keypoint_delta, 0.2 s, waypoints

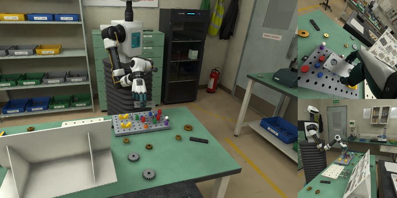R -26 494 934, 1 100 -1, 15 -1 -99, 52, tips 15 11 124, 24 78 125, 6 78 125, -10 42 56, -22 42 51. Base. Camera 624, 1 45 89, 100 -3 0

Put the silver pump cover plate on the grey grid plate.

R502502496503500486497500514t502526496i499487498m500488497r500500500l501499501 B501500501
